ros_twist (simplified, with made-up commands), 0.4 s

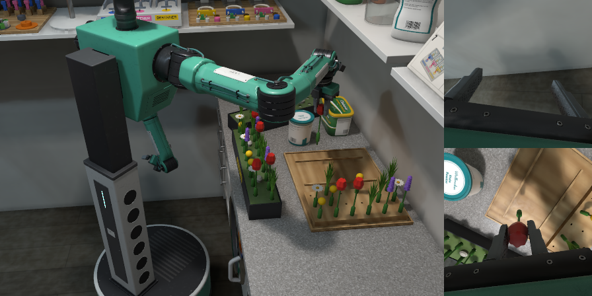R 406 -609 1168, 13 -2 -99, -11 -99 1, 30. L 330 286 587, 24 86 -44, 59 -49 -64, 110. Base. Camera -894 -1175 1939, 65 52 -56, 62 -79 -2

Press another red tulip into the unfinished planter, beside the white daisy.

right_twist: {linear: {x: 0.044, y: 0.236, z: 0.027}, angular: {x: 0.01, y: 0.00, z: -0.07}}
right_gripper: {position: 0.001}
left_twist: {linear: {x: 0.000, y: 0.000, z: 0.000}, angular: {x: 0.00, y: 0.00, z: 0.00}}
left_gripper: {position: 0.110}
cmd_vel: {linear: {x: 0.000, y: 0.000}, angular: {z: 0.000}}
